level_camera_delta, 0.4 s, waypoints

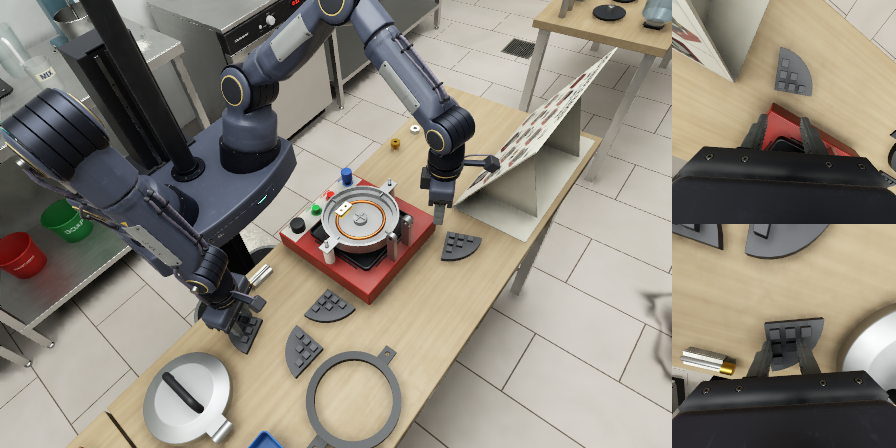R -308 829 403, 0 100 0, -32 0 -95, 35. L 142 737 604, -1 100 0, -24 0 -97, 46. Base. Camera 1692, -9 78 62, 99 12 0

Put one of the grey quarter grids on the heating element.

R500501500500500500465 L553571482500511499500 B500500500
